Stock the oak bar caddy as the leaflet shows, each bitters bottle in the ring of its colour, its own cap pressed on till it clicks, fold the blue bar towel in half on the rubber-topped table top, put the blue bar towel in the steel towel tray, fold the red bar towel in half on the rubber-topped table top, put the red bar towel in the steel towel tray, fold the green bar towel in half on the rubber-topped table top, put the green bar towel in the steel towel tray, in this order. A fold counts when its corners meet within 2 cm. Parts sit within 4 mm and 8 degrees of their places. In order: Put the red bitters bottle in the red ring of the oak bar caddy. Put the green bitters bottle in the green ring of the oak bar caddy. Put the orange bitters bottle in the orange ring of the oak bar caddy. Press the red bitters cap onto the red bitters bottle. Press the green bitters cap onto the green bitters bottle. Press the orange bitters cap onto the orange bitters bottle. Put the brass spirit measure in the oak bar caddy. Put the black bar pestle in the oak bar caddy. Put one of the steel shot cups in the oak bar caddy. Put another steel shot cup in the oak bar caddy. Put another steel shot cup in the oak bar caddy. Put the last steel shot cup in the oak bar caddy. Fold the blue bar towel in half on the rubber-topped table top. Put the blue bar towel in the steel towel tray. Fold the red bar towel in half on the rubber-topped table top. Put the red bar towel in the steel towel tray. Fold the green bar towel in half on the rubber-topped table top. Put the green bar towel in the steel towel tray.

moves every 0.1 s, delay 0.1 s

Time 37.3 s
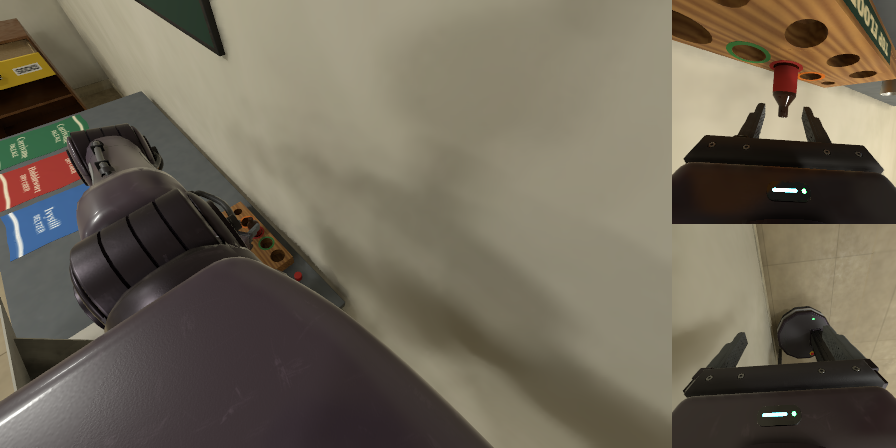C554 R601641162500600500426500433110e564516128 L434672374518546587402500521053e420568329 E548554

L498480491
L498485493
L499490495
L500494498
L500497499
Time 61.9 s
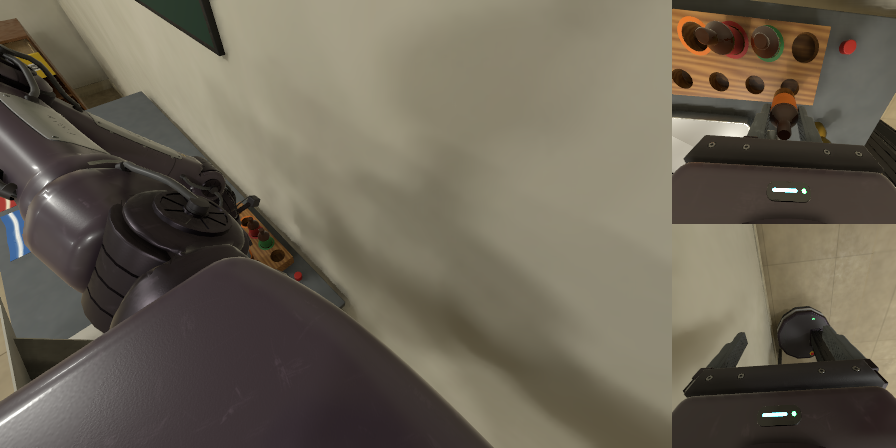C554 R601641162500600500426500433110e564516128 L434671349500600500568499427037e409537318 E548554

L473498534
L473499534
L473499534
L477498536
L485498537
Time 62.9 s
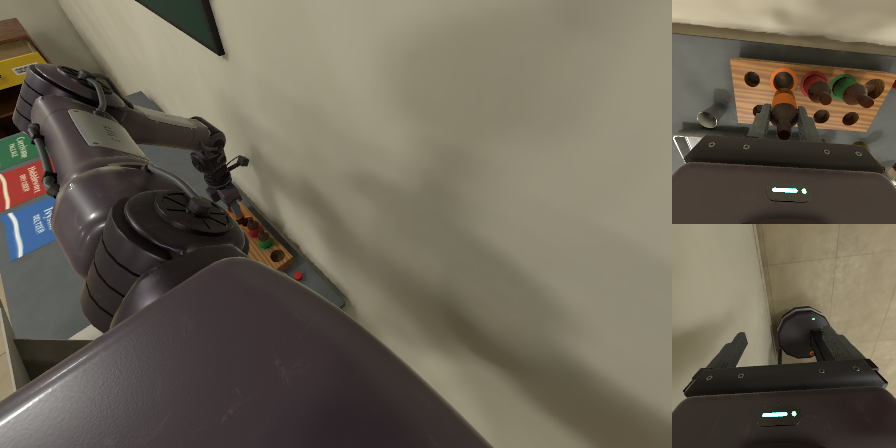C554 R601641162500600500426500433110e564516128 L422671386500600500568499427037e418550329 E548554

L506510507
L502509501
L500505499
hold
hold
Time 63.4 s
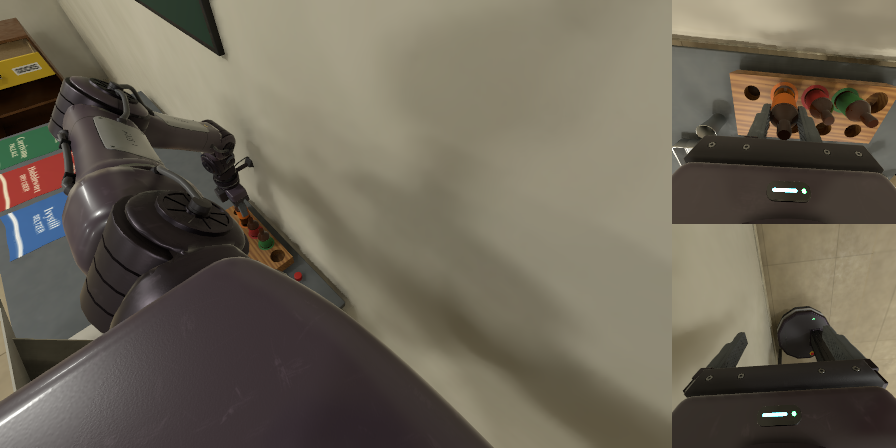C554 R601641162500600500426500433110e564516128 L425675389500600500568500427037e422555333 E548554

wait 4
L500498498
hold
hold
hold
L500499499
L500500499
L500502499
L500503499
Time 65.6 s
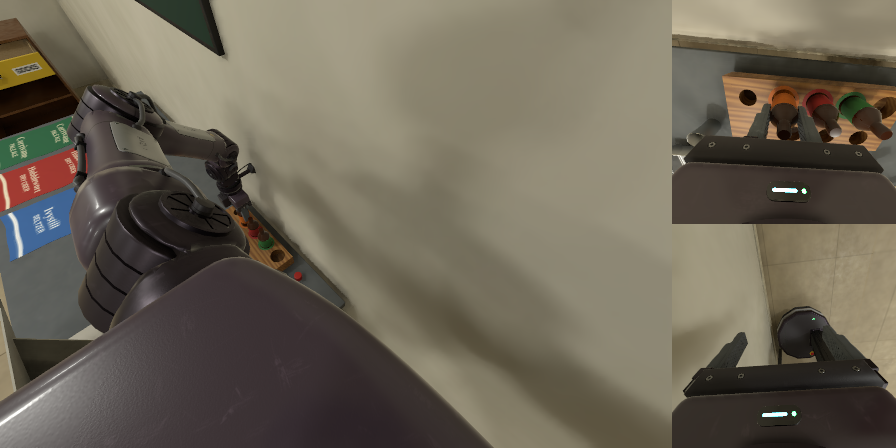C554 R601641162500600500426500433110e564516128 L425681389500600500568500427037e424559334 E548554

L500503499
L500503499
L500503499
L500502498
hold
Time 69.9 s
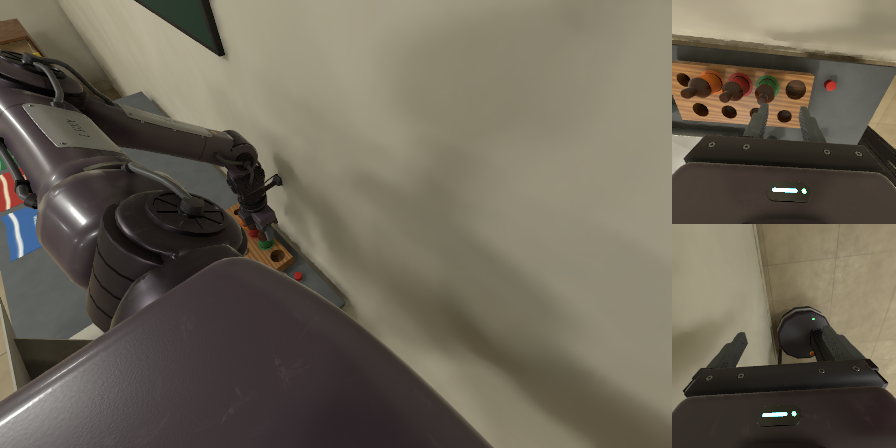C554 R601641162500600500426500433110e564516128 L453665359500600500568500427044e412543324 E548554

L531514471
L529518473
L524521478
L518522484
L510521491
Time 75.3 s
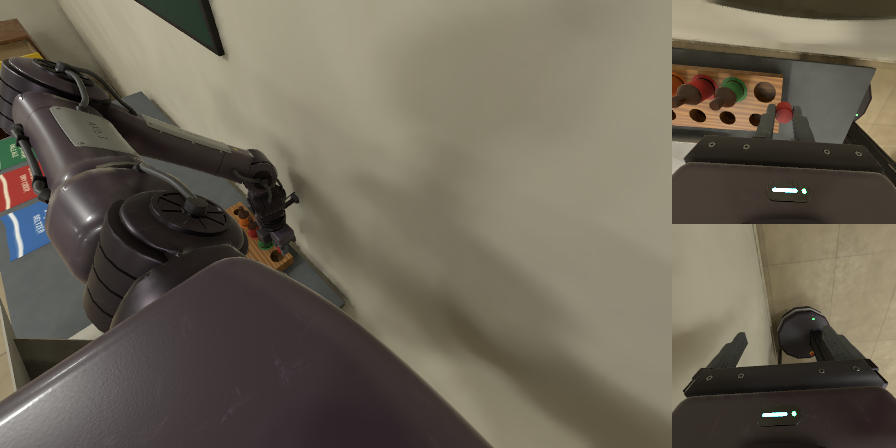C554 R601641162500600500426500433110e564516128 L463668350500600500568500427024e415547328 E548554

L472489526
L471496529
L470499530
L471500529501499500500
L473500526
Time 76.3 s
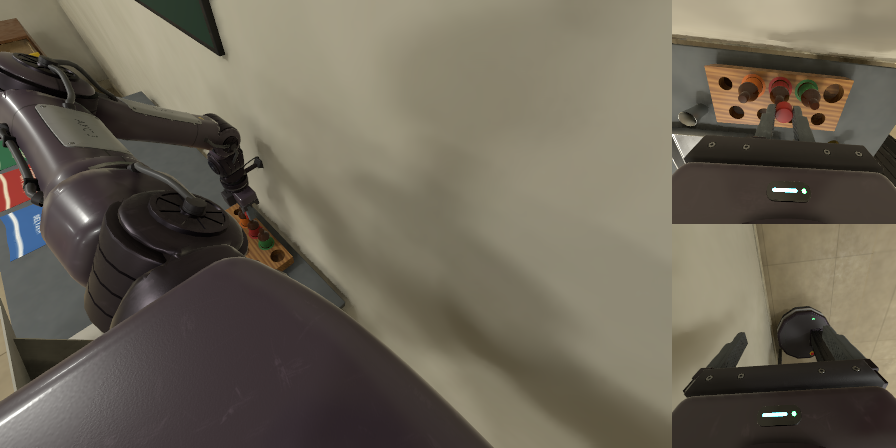C554 R601641162500600500426500433110e564516128 L436665378500600500569500427024e414545326 E548554

L498509501
L499505499
hold
hold
hold
hold
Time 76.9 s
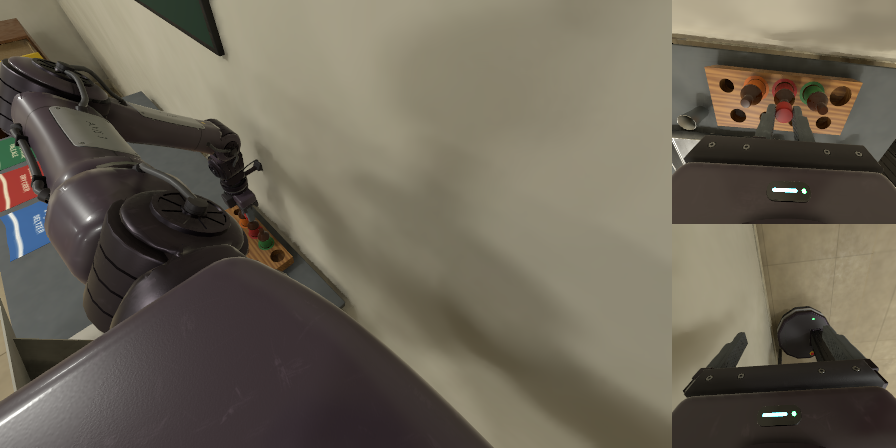C554 R601641162500600500426500433110e564516128 L435668379500600500569500427024e415547328 E548554

hold
L500500499500501500500
L500501499
L500502499
L500503498
L500503498
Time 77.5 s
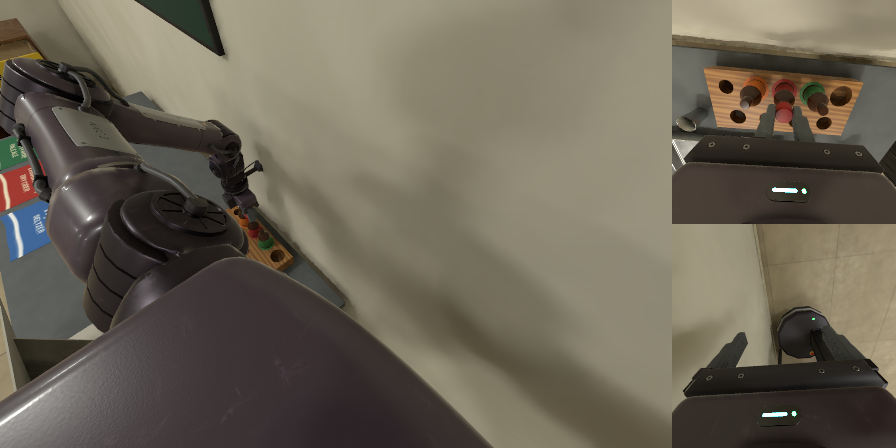C554 R601641162500600500426500433110e564516128 L435669379500600500568500427024e416547328 E548554

L500503499
L500503499
L500503499
L499503499
L499503499
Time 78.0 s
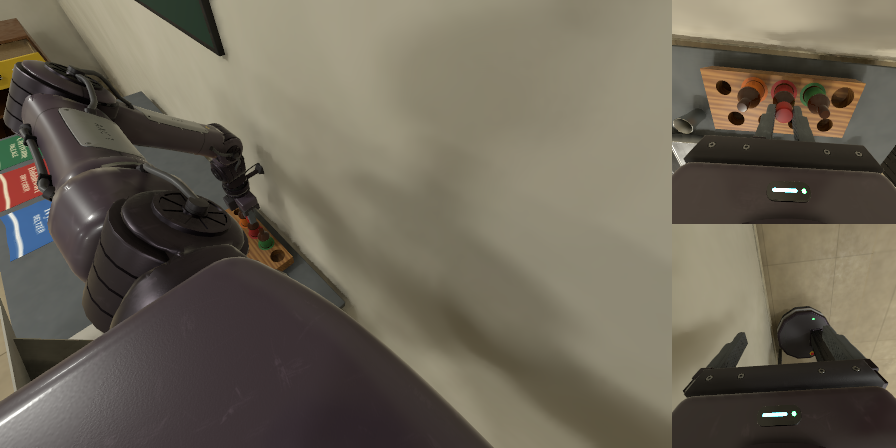C554 R601641162500600500426500433110e564516128 L435671378500600500568500427024e416548329 E548554

L500503499
L500502499
L500503499
L500504499
L500506499
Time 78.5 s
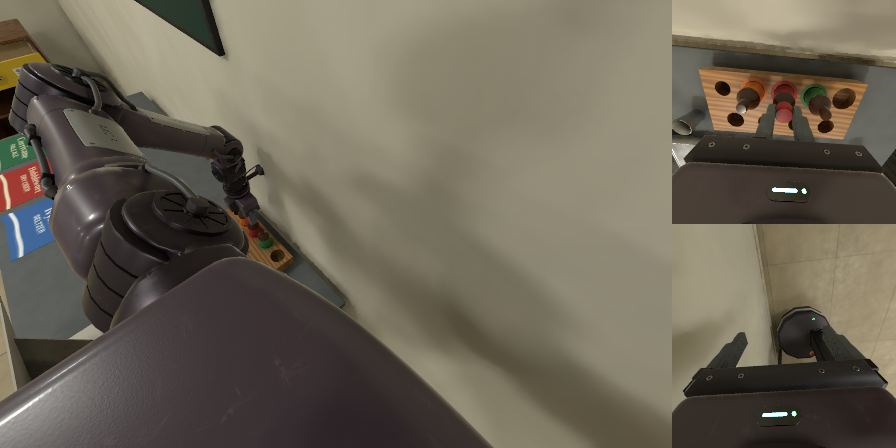C554 R601641162500600500426500433110e564516128 L435673379500600501568500427024e417549330 E548554

L500508499
L500508499
L500510499
L500511499
L500513499
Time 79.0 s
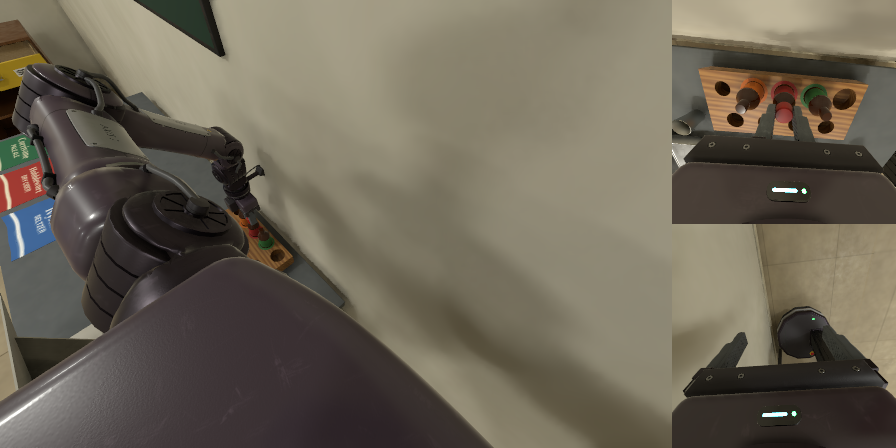C554 R601641162500600500426500433110e564516129 L435673380500600501568501427024e417550331 E548554

L500513499
hold
L499510499
hold
hold
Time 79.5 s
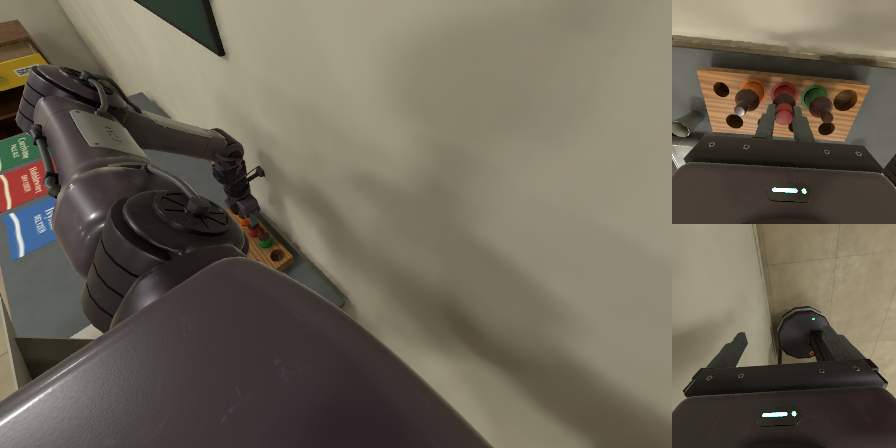C554 R601641162500600500426500433110e564516129 L435674380500600501568501427024e417550331 E548554

L499507499
L500504499
L500502499
L499499499
L499496498
L500494498
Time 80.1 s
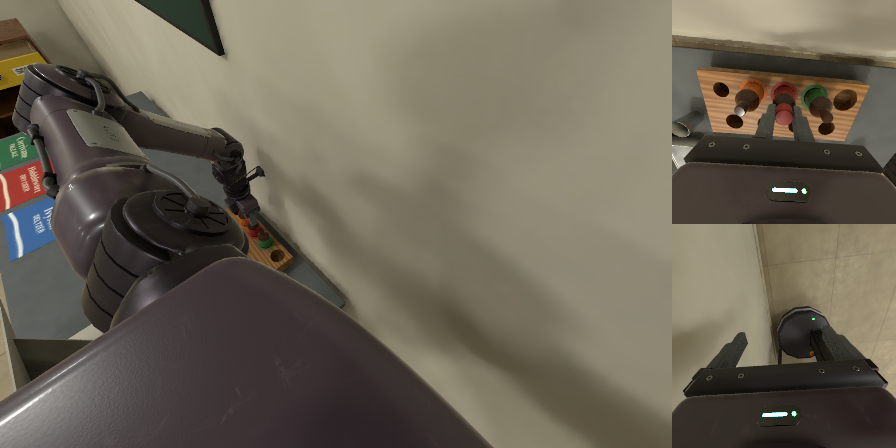C554 R601641162500600500426500433110e564516128 L435674378500600500568500427024e417550329 E548554

L500495499
hold
hold
hold
L500500499
L500501499
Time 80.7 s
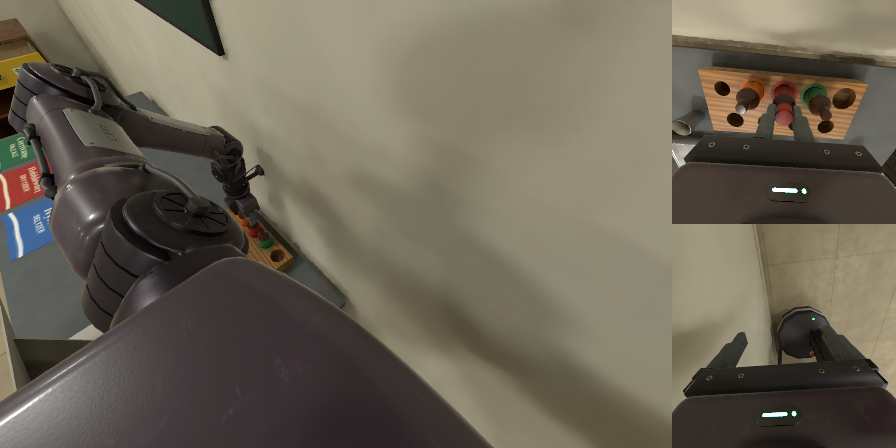C554 R601641162500600500426500433110e564516128 L435673378500600500568500427024e417549329 E548554

L500502499
hold
L500500499
L499499499500500500514
hold
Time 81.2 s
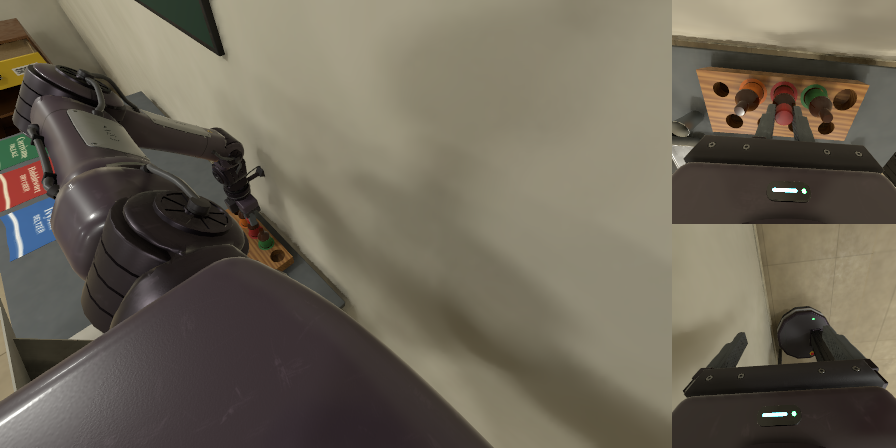C554 R601641162500600500426500433110e564516128 L435674378500600500568500427024e417550330 E548554

L500499499
hold
hold
hold
hold
L500496499
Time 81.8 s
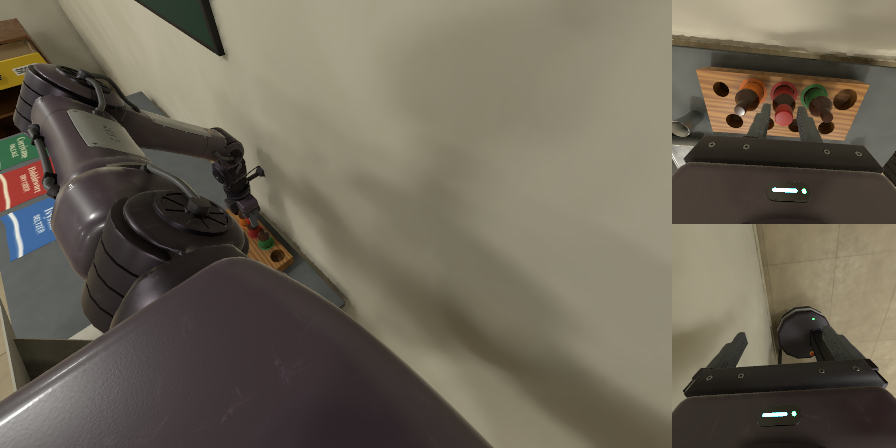C554 R601641162500600500426500433110e564516128 L435674379500600500568500427038e417550330 E548554

L500491499
L499485499
L499482498
L500485498
L500490499
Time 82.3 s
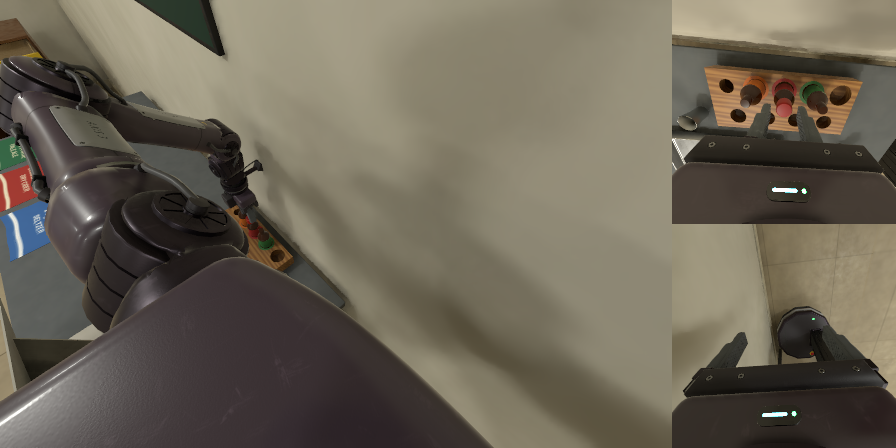C554 R601641162500600500426500433110e564516128 L435668378500600500568500427038e416547328 E548554

L500495499499500499500
L500498499
L500499499500500500500
hold
hold
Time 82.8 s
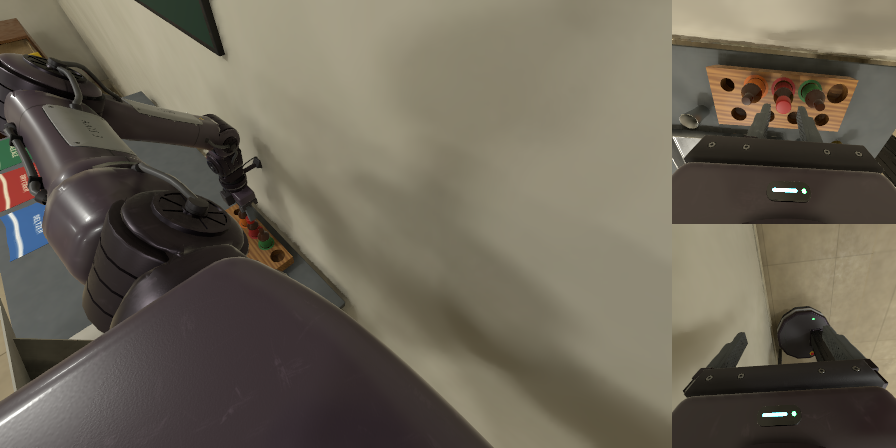C554 R601641162500600500426500433110e564516128 L435666378500600499568499427038e415546327 E548554

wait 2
L498500497
L497499494
L495499488
L493499482e491495490
L490499476e490491487
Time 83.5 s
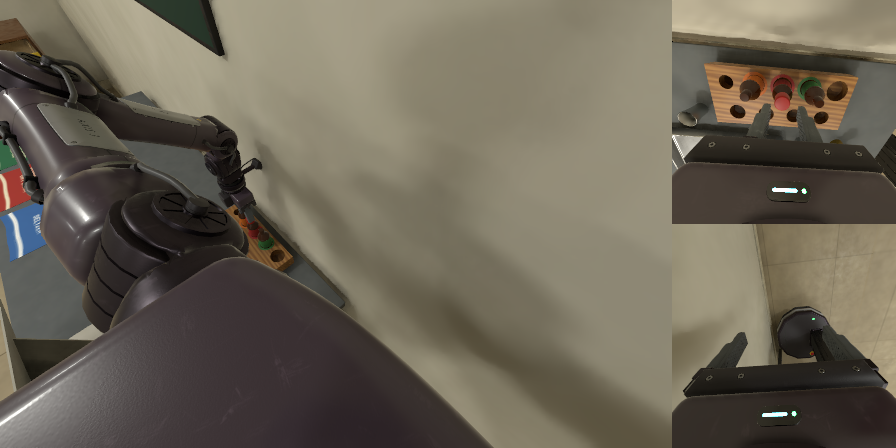C554 R601641162500600500426500433110e564516128 L434666376500600499568499427038e414544326 E548554

L488498471
L484499464
L484498461
L483498458
L482499457
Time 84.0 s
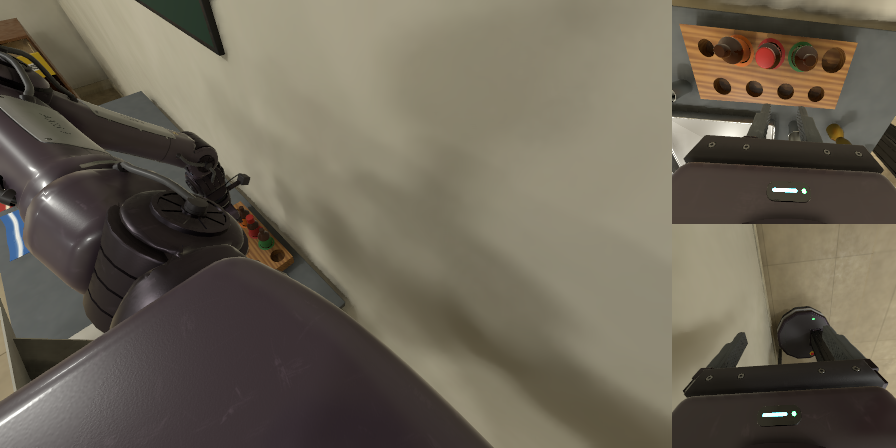C554 R601641162500600500426500433110e564516128 L427665359500600500568500427038e408536317 E548554

L482499457e492484479
L482499457
L482499457
L482499457500500500503
L483502457
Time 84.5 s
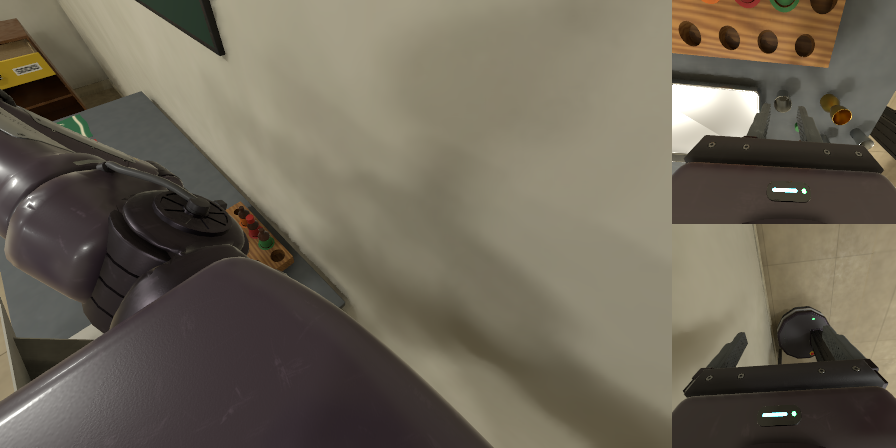C554 R601641162500600500426500433110e564516128 L417665336500600500568500427038e405527307 E548554

L483506459
L484513462
L486520466e496512502
L489524473
L492524481
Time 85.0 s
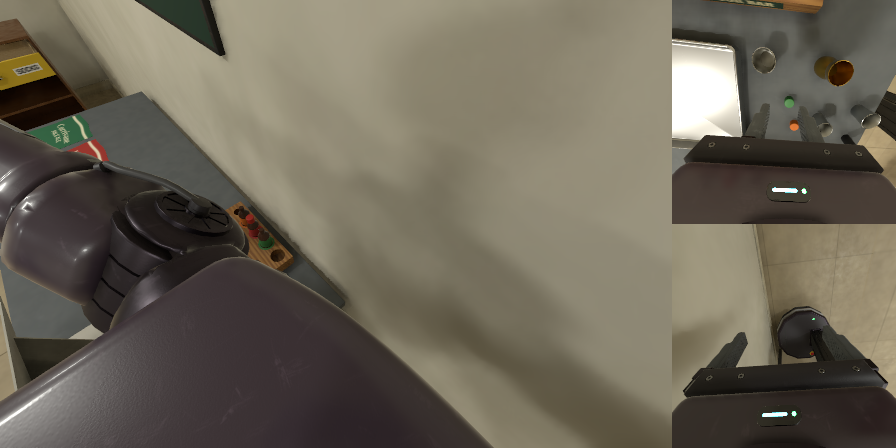C554 R601641162500600500426500433110e564516128 L408671315500600500568500427041e404526304 E548554

L494521487e503519518
L496517491e507518522
L498511493e507513518
L499506496e506508513
L499503498e502504505
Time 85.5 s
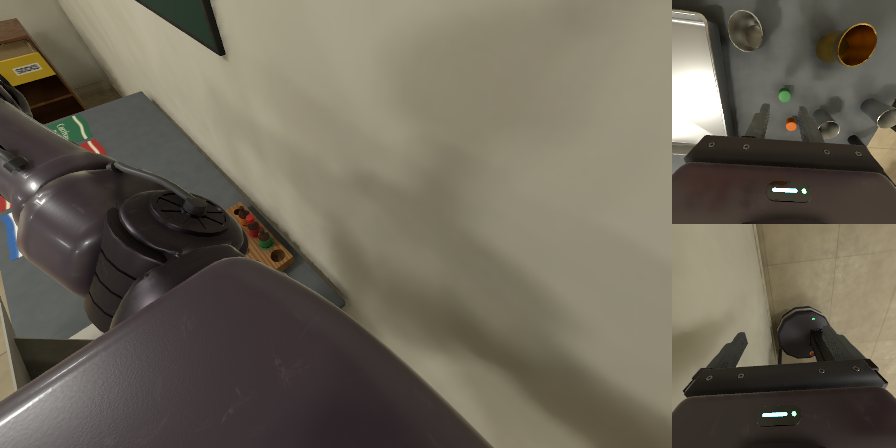C554 R601641162500600500426500433110e564516128 L406681307500600500568499427041e406536313 E548554

Le501502502
hold
hold
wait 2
L501500500
hold
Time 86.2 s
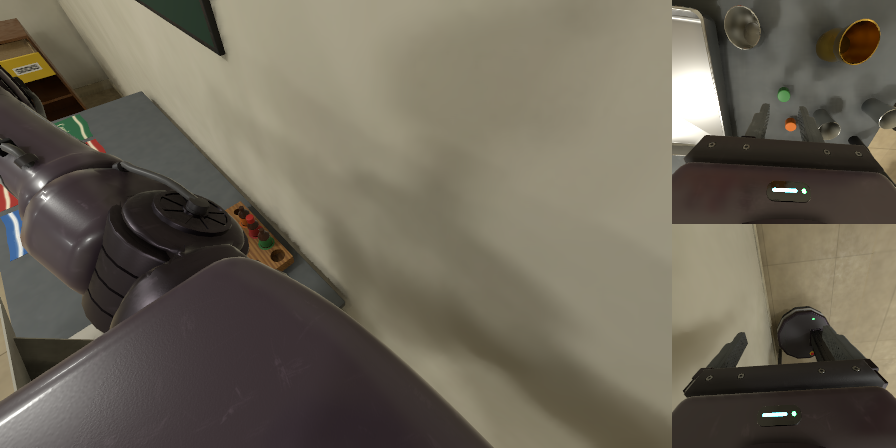C554 R601641162500600500426500433110e564516128 L405682307500600500568500427041e407537315 E548554

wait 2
L500502500
L500504499e504506508
L500508499e506510512
L500512500501500501497e508515515
L500517501e512522521
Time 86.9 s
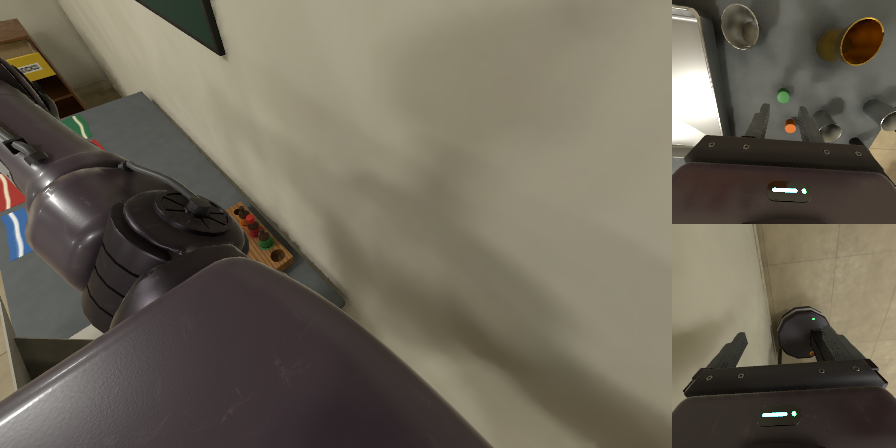C554 R601641162500600500426500433110e564516128 L405684307500600500568500427041e408540318 E548554

L499520500e518527525
L500521500
L501521499
L500518500
L499514500
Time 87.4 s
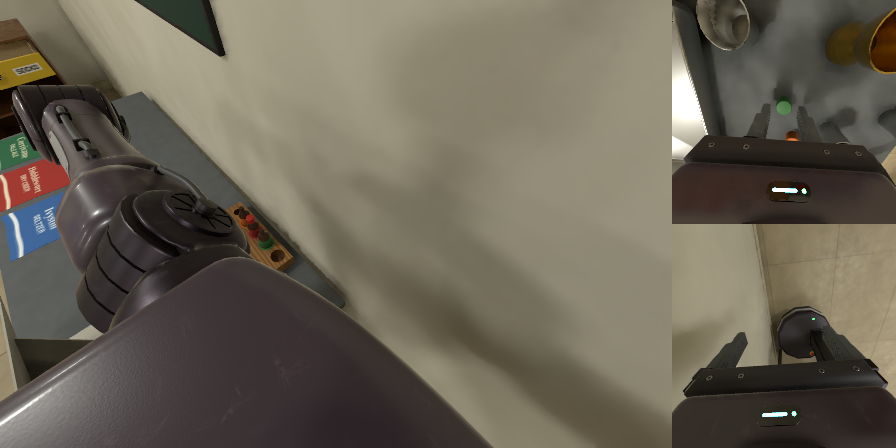C554 R601641162500600500426500433110e564516128 L406695307500600500568501427038e417555329 E548554

L499509499
L500505499
hold
Le497500497
L500500499500499500462
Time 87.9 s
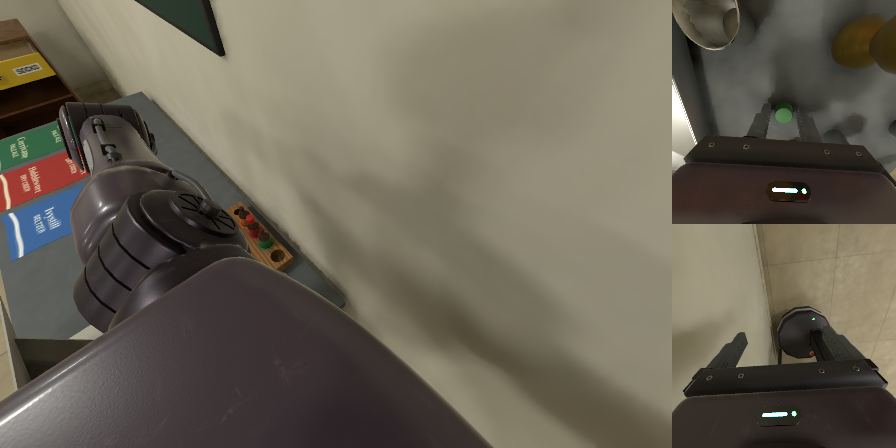C554 R601641162500600500426500433110e564516128 L405700307500600501568501427038e421561332 E548554

hold
hold
hold
hold
hold
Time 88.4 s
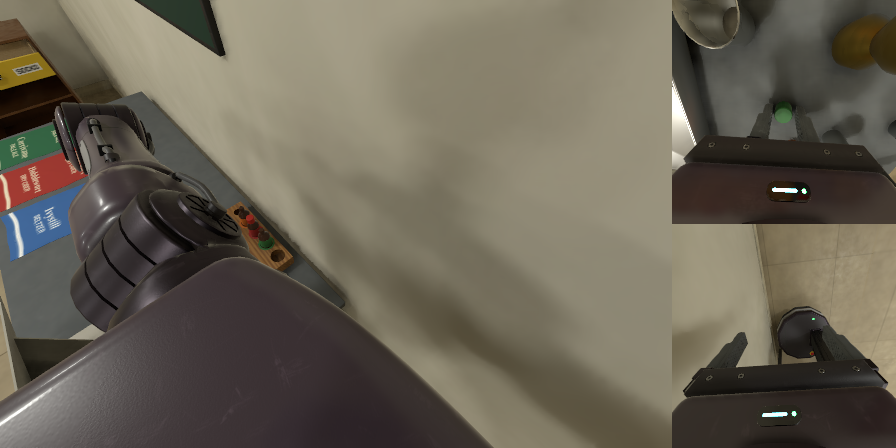C554 R601641162500600500426500433110e564516128 L405700307500600501569501427025e420561331 E548554

hold
hold
L500497500
L500494500
L500489500
L500485501
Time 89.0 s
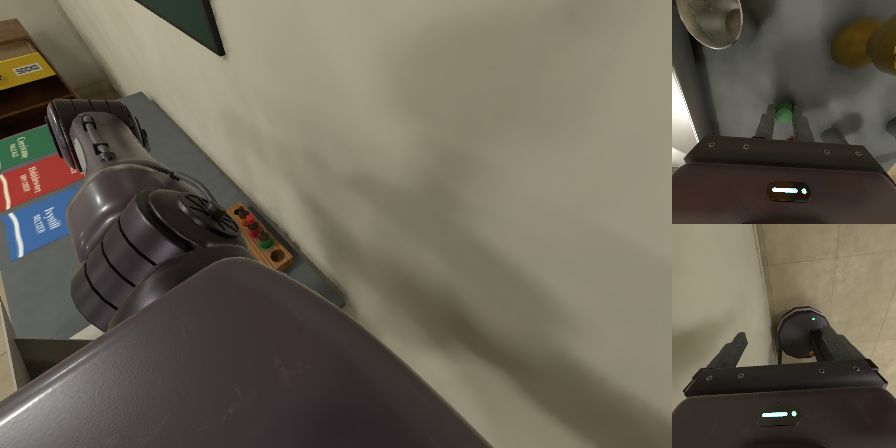C554 R601641162500600500426500433110e564516128 L405698307499600501569501427024e419559331 E548554

L500479501
Re500501500 L501473501499501499500e491469491
L503468504e493463490
L505465508e495459488
L511466516e496459485
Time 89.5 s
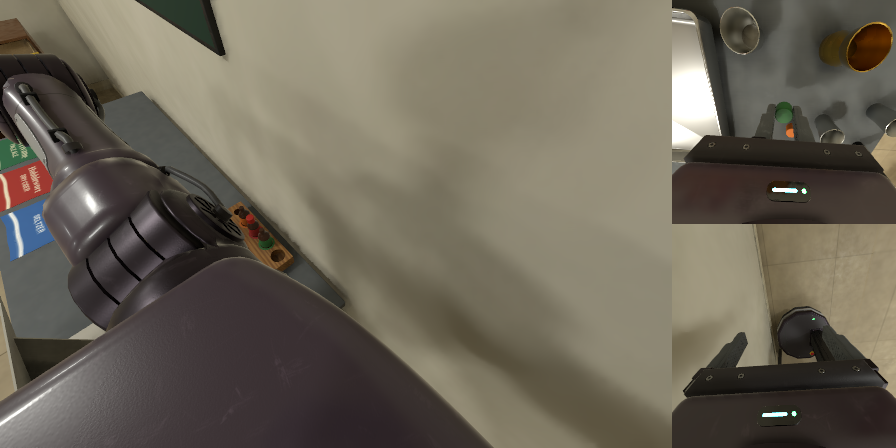C554 R601641162500600500426500433110e564516128 L407684309500600500568500427024e414543326 E548554

L515468522
L519471526
L520474529
L521480532
L522487535
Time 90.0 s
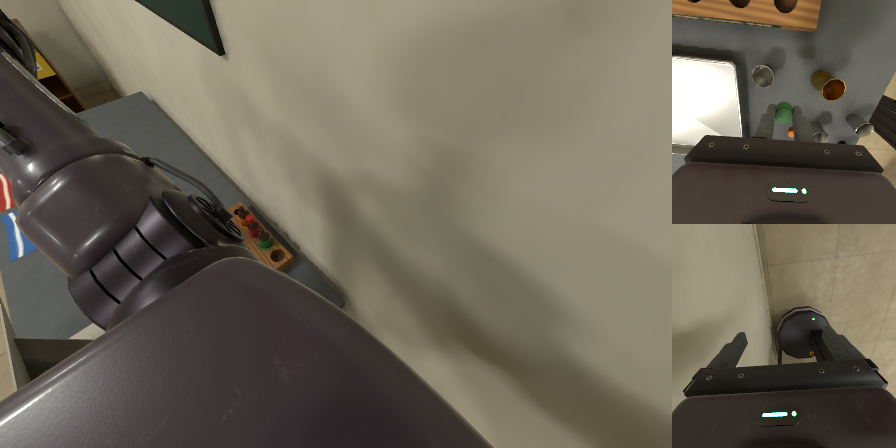C554 R601641162500600500426500433110e564516128 L416668322500600500568500427024e413524318 E548554

L522493537
L522496539
L522497538
L522497538
L523498538
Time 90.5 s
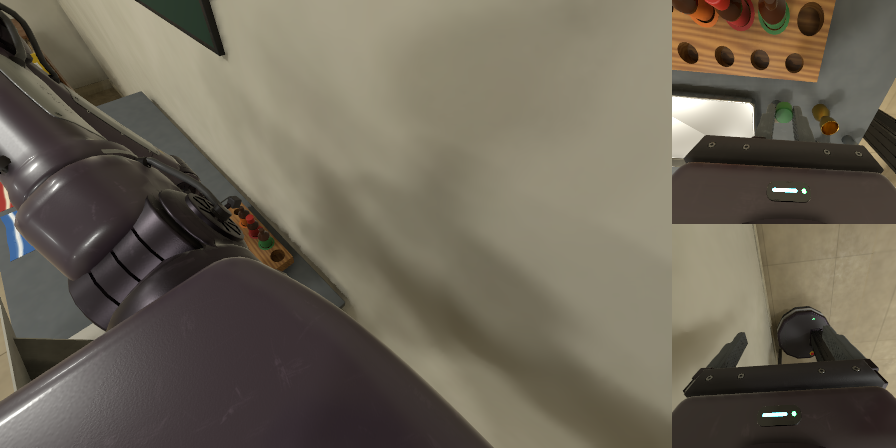C554 R601641162500600500426500433110e564516128 L428664343500600500568499427024e414524318 E548554

L522498537
L522498534
L522499531
L521500526
L518502520
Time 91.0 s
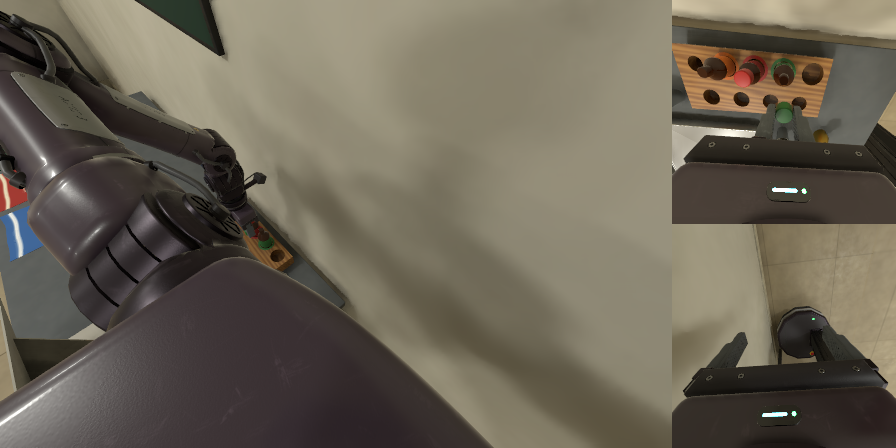C554 R601641162500600500426500433110e564516128 L441664362500600499568499427024e415533324 E548554

L512507513
L506510507
L502509502
L500506500
hold
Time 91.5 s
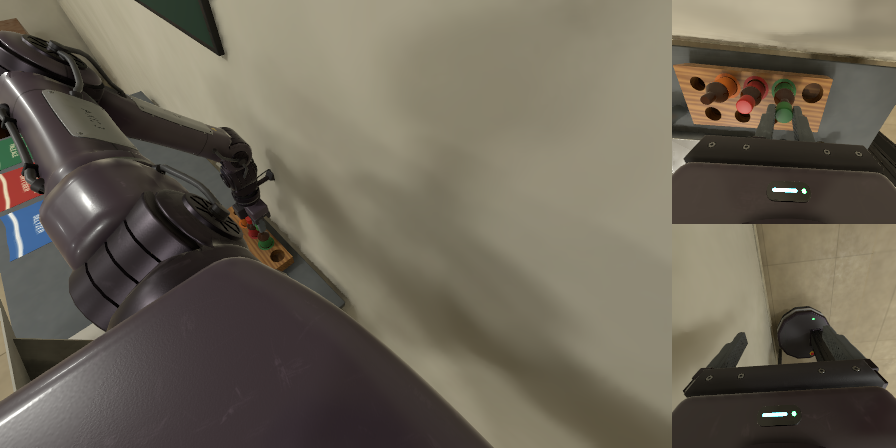C554 R601641162500600500426500433110e564516128 L445668368500600499568499427024e416541328 E548554

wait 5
L499499499
hold
hold
hold
L500500498
L500501498
L500503498
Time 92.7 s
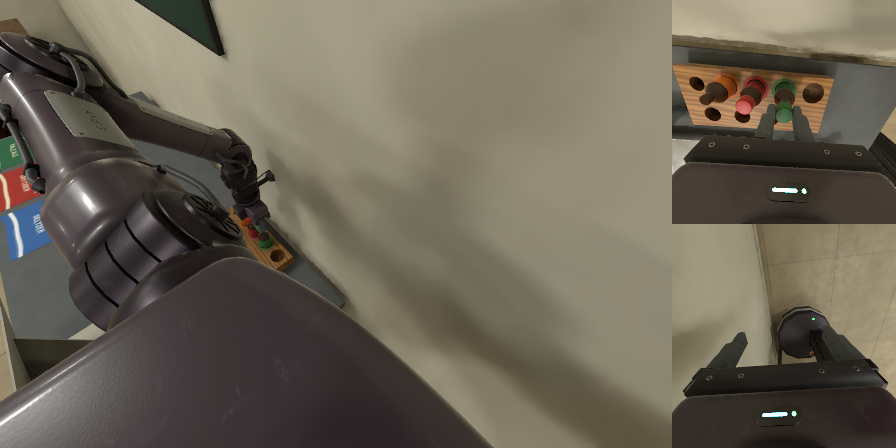C554 R601641162500600500426500433110e564516128 L445668368500600500568500427024e417541328 E548554

L500503499
L500503499
L500503499
L499503499
L499503499
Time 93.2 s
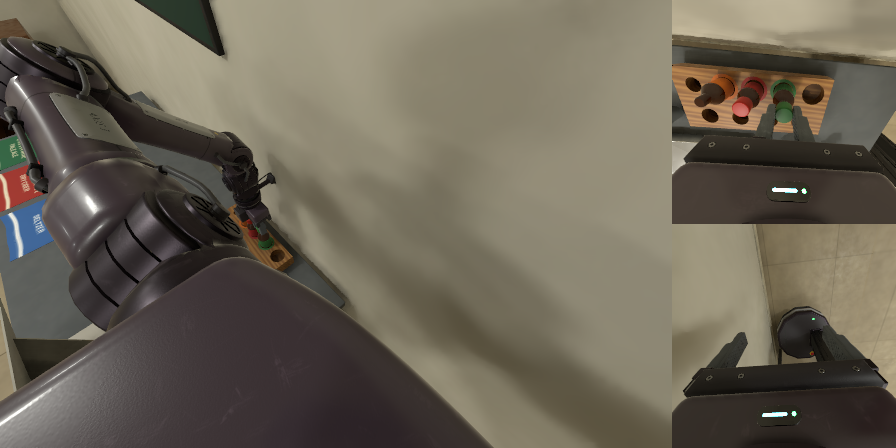C554 R601641162500600500426500433110e564516128 L446670367500600500568500427024e417543329 E548554

L500503499
L500503499
L500503499
L499503499
L499503499
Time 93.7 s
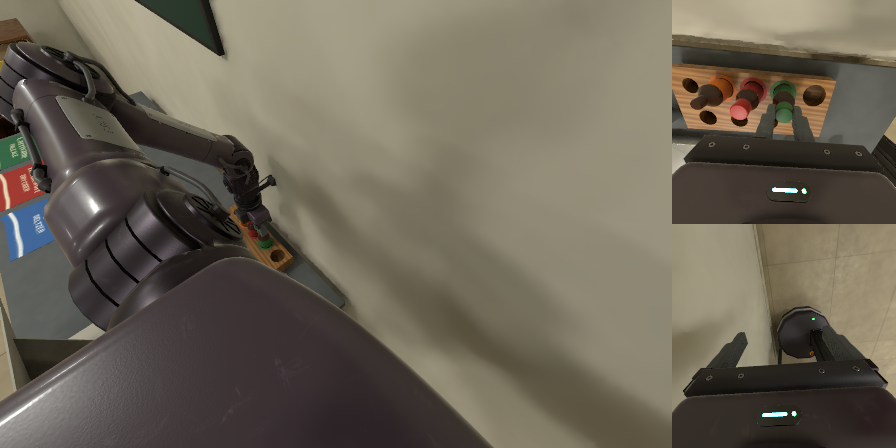C554 R601641162500600500426500433110e564516128 L446672367500600500568500427024e417544329 E548554

L500504499
L500505499
L499507499500500500500
L500508499
L500509499
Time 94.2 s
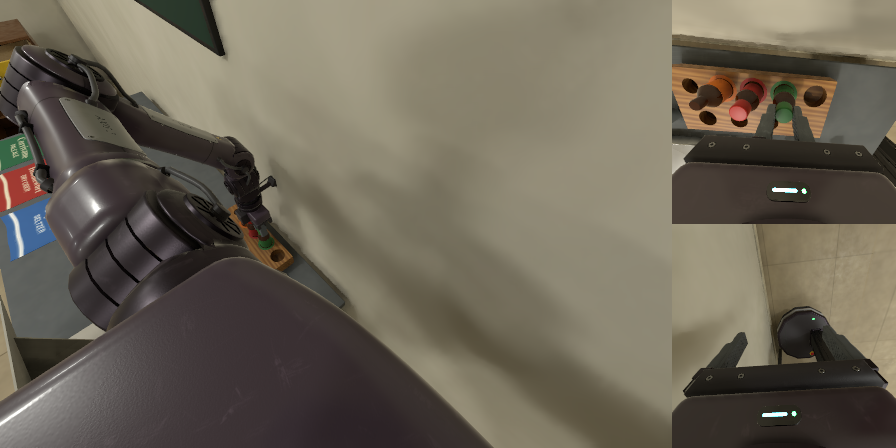C554 R601641162500600500426500433110e564516129 L445673368500600500568500427024e418545330 E548554

L500511499
L499513499
L499513499
hold
L499511498
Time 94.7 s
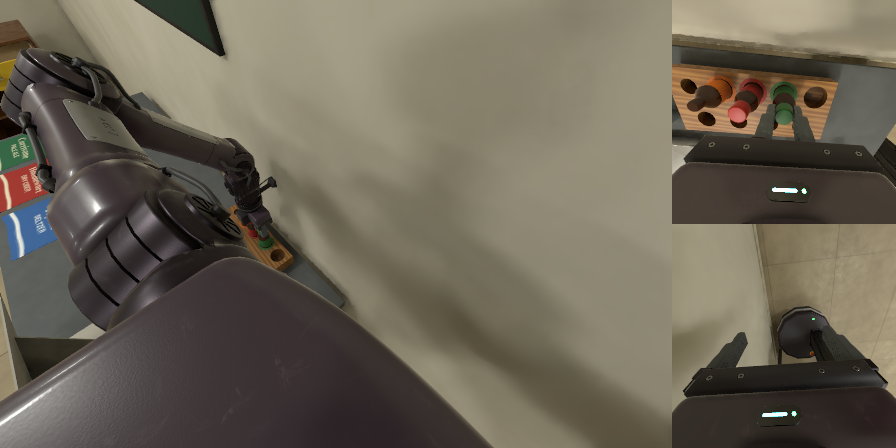C554 R601641162500600500426500433110e564516129 L445674369500600501568500427024e418546331 E548554

hold
hold
L499507499
L499504499
L499502499
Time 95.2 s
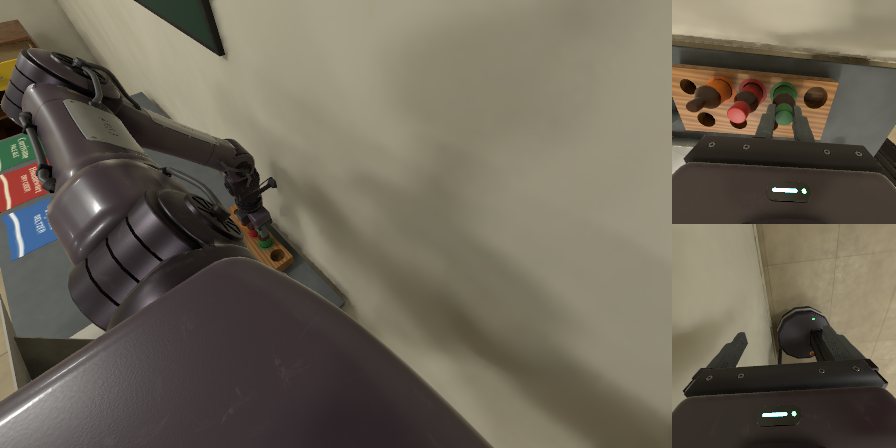C554 R601641162500600500426500433110e564516129 L445674368500600501568500427024e418546331 E548554

L500499499
L500496498
L499494498
L499495499
hold
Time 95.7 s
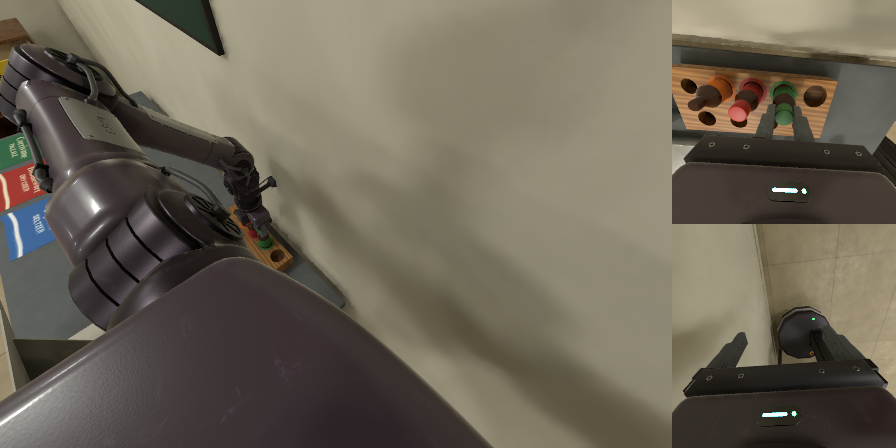C554 R601641162500600500426500433110e564516128 L445673367500600500568500427024e418545329 E548554

hold
hold
L500500499
L500501499
L499502499
L499502499
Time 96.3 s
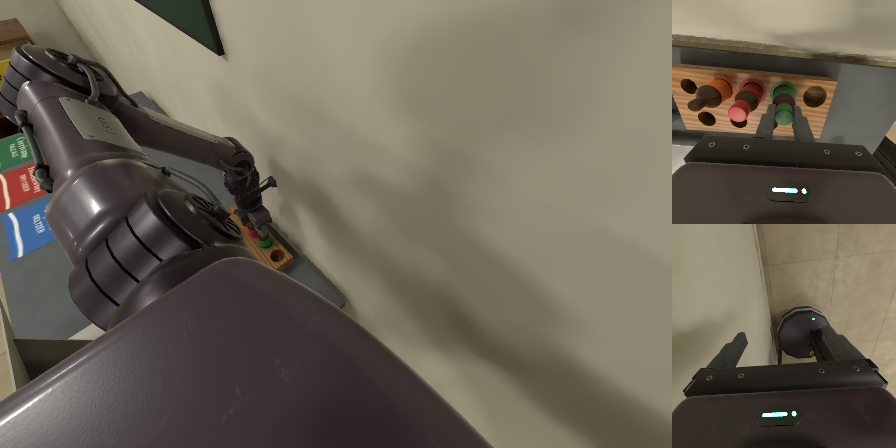C554 R601641162500600500426500433110e564516128 L445673367500600500568500427024e418545330 E548554

hold
L500500499500500500514
L500499499
hold
hold
hold
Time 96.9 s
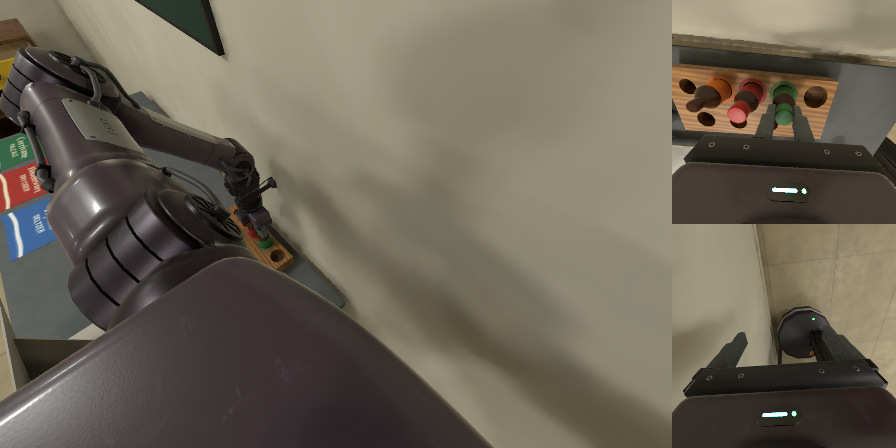C554 R601641162500600500426500433110e564516128 L445674367500600500568500427024e418546330 E548554

hold
L500499499
L500496499
L500492499
L499486499
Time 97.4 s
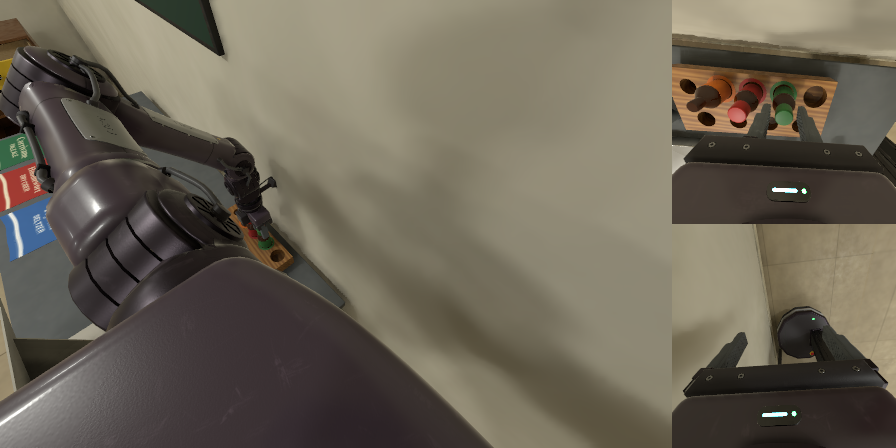C554 R601641162500600500426500433110e564516128 L446673367500600500568500427038e418545330 E548554

L499481499
L500484499
L500489499
hold
hold
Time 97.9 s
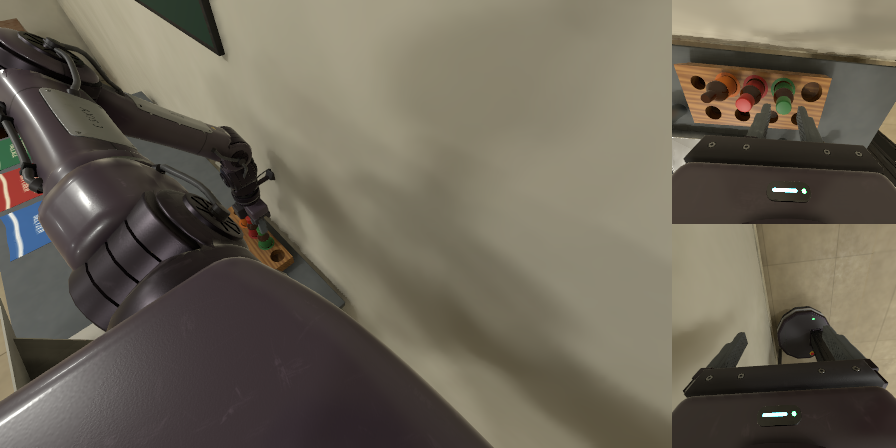C554 R601641162500600500426500433110e564516128 L446666367500600500568500427038e416540328 E548554

hold
L499499499
hold
L498499496
L496499493
L493499489
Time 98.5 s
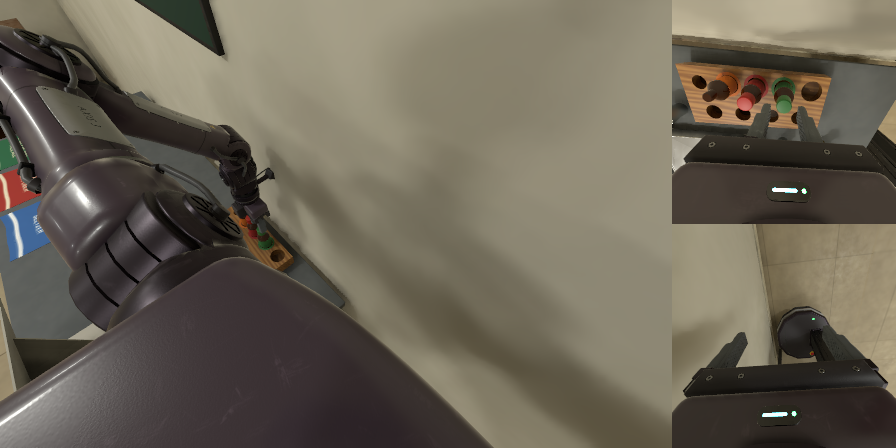C554 R601641162500600500426500433110e564516128 L445666367500600500568500427038e416539327 E548554

L490499484
L485499478
L482499473e495486490
L478499467
L476499464
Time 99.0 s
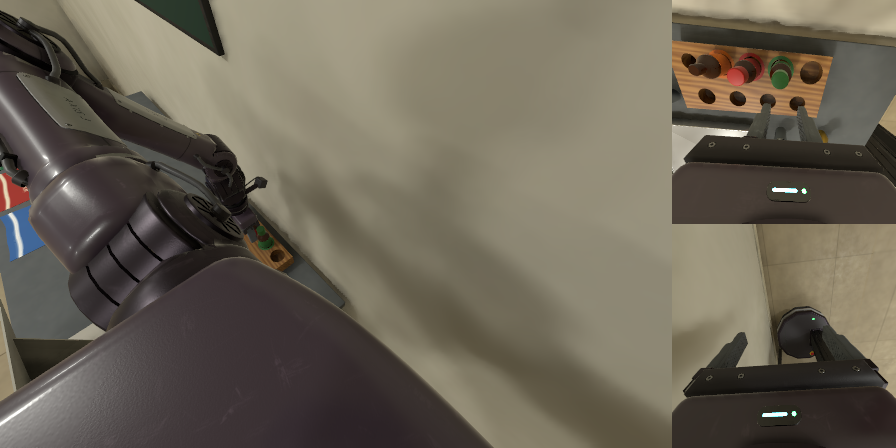C554 R601641162500600500426500433110e564516128 L439666357500600500568500427038e414533324 E548554

L473499461
L474498461501500500500
L474498460
L474499461
L473499461
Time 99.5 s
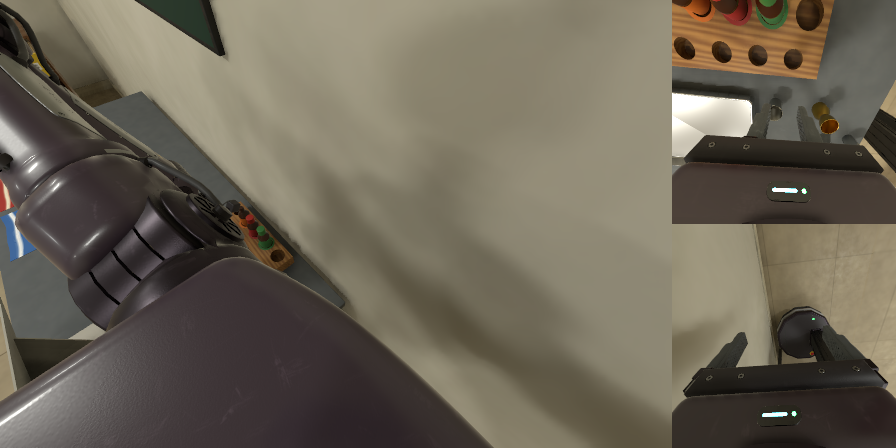C554 R601641162500600500426500433110e564516128 L425665337500600501568501427038e414523318 E548554

L473499461
L473499461
L474499461
L475502461
L475507461e495513503
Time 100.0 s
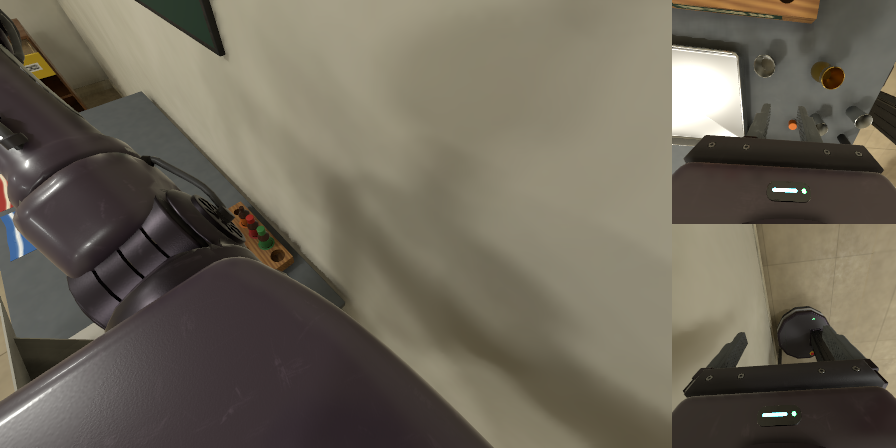C554 R601641162500600500426500433110e564516128 L410665315500600501568501427038e414520317 E548554

L477514463e494524507
L480521468e500537520
L485524474e506546526
L489524479e508546523
L493521485e505540513
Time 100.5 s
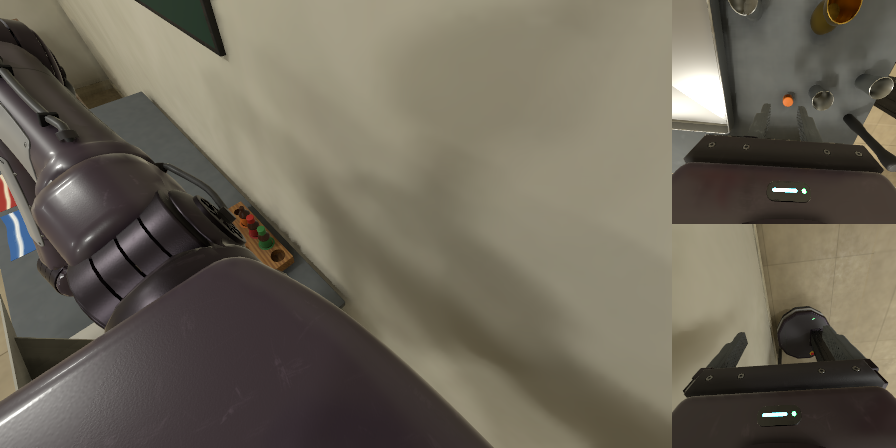C554 R601641162500600500426500433110e564516128 L399673297500600501568500427038e414536325 E548554

L495517489e503531507
L497512492
L498507495
hold
L500500499
